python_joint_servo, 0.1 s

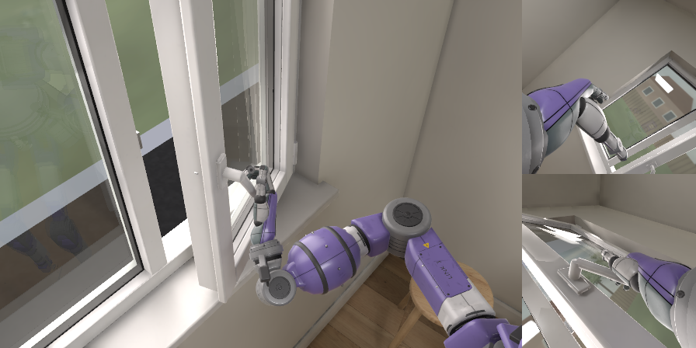R joints 135 80 -119 108 149 104 -7, 473 -553 1357, 75 -53 40, -66 -64 39, 0, tips 64 96 80, 23 71 100, 5 73 106, -13 68 100. L joints 126 56 -24 132 -97 83 -41, 314 102 1526, 34 -94 -3, -94 -34 -2, 96, tips 15 12 123, 21 -106 124, 4 -106 125, -13 -107 122. Torso joints 471. Camera 442 152 2055, -3 -72 -70, -100 6 -2
right.servo_j([2.348, 1.399, -2.074, 1.889, 2.597, 1.822, -0.122])
right.gripper.move(0.000)
right.move_thumb(0.064, 0.096, 0.080)
right.move_index(0.023, 0.071, 0.100)
right.move_middle(0.005, 0.073, 0.106)
right.move_ring(-0.013, 0.068, 0.100)
left.servo_j([2.204, 0.971, -0.416, 2.305, -1.699, 1.443, -0.708])
left.gripper.move(0.096)
left.move_thumb(0.015, 0.012, 0.123)
left.move_index(0.021, -0.106, 0.124)
left.move_middle(0.004, -0.106, 0.125)
left.move_ring(-0.013, -0.107, 0.122)
torso.move(0.471)

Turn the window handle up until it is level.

right.servo_j([2.334, 1.375, -2.055, 1.852, 2.610, 1.808, -0.116])
right.move_thumb(0.065, 0.096, 0.080)
right.move_index(0.022, 0.061, 0.091)
right.move_middle(0.005, 0.062, 0.096)
right.move_ring(-0.013, 0.057, 0.090)
left.servo_j([2.208, 0.970, -0.415, 2.303, -1.698, 1.444, -0.709])
